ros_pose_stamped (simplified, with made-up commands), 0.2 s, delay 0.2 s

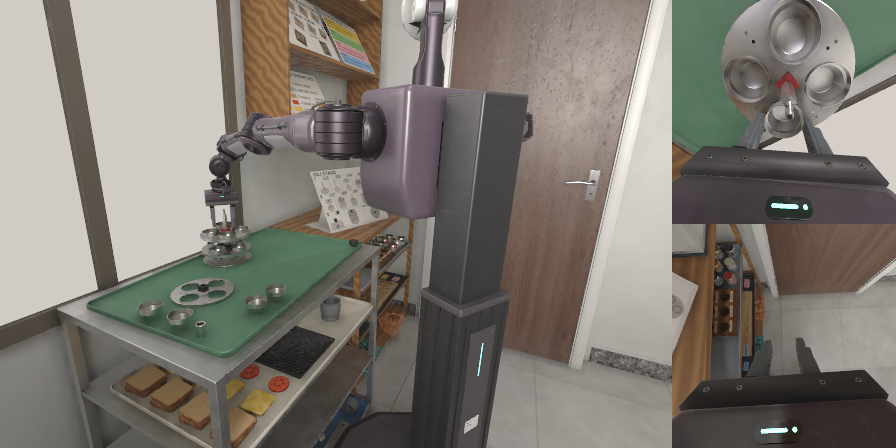R 496 -519 170, 28 -41 -87, -82 -57 0, 34. L 687 339 127, 10 -1 -99, 11 99 0, 54. Base. Camera -561 601 464, 83 -49 -27, -51 -86 1
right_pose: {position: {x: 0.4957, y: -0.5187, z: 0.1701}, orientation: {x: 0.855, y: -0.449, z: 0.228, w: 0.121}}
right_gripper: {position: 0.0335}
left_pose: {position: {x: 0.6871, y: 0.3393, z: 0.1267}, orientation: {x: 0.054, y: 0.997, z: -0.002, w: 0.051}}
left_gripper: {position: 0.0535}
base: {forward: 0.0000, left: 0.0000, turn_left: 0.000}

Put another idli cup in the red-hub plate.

right_pose: {position: {x: 0.4955, y: -0.5188, z: 0.1701}, orientation: {x: 0.855, y: -0.449, z: 0.229, w: 0.122}}
left_pose: {position: {x: 0.6871, y: 0.3393, z: 0.1203}, orientation: {x: 0.054, y: 0.997, z: -0.002, w: 0.051}}
left_gripper: {position: 0.0645}
base: {forward: -0.0001, left: 0.0001, turn_left: 0.000}
